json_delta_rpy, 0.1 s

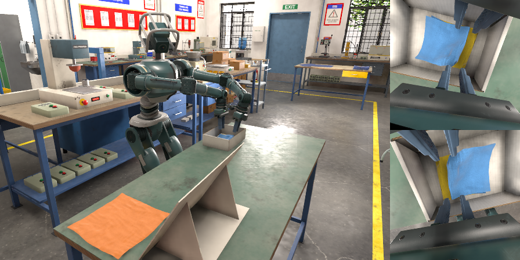R 424 121 75, 9 -6 -99, -1 -100 6, 25. L 524 118 76, -20 -7 -98, 0 100 -7, 21. Base. Camera 1130 -1326 621, -50 80 -33, 85 53 1

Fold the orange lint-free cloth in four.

{"right": {"position": {"x": -0.1, "y": -1.5, "z": 12.0}, "rotation": {"roll": 1.3, "pitch": -0.3, "yaw": -0.2}, "grip": 0.25}, "left": {"position": {"x": 0.0, "y": -2.3, "z": 12.4}, "rotation": {"roll": 1.5, "pitch": 0.0, "yaw": -0.2}, "grip": 0.24}}
